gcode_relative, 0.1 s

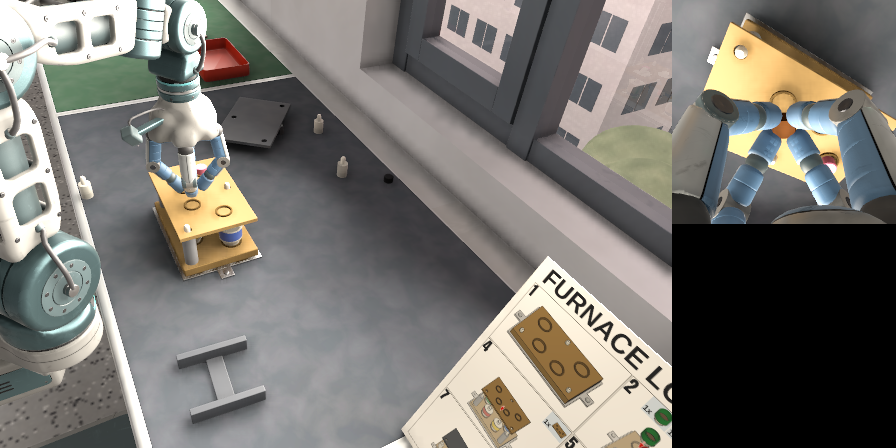R 408 56 135, 0 1 -100, 26 97 1, 14, tips 0 -16 156, 16 0 156, 0 17 156, -17 0 156. Base. Camera 245 -673 667, 40 65 -64, 88 -48 6

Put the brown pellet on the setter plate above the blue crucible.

G91 G1 X10.5 Y-9.7 Z-2.1 A0.0 B0.0 C0.0 S0.0
